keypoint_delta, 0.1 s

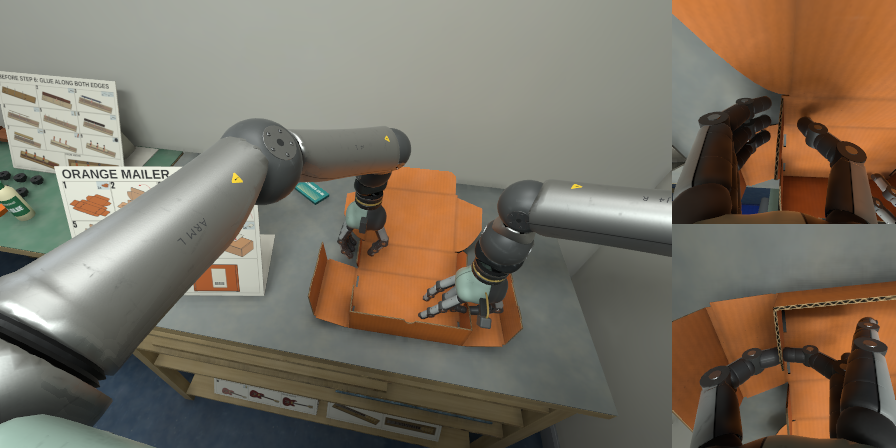R 272 637 337, 0 100 0, -98 0 19, 0, tips 0 -11 128, 23 87 142, 0 5 130, -23 78 145. L 62 639 511, -5 99 -9, 97 3 -23, 30, tips 0 25 145, 23 -23 147, 0 -23 146, -23 -23 147. Base. Camera 684, 0 73 68, 100 0 0

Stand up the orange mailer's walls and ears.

R500502499501501500501501500t500507497i500502499m500489493r500500500 L500500500505500499497499501t500500500i500501500m500500500r500500500 B500500500
